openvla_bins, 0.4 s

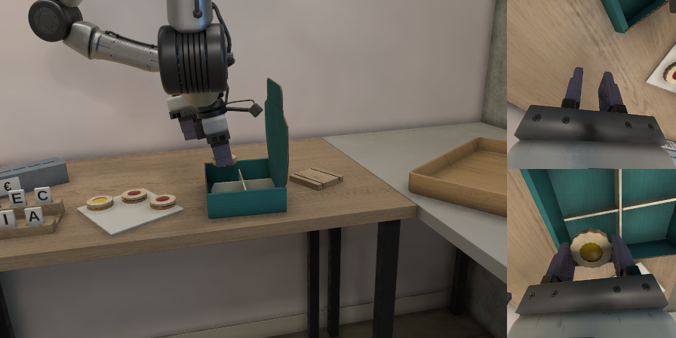R -72 -29 1026, 21 92 33, 13 31 -94, 55. L -153 -93 1140, 22 96 17, -61 28 -74, 26. Base. Camera 1181, -4 -95 -32

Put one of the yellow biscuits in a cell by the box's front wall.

129 145 134 128 127 128 147 128 128 128 128 128 128 72 128 128 128
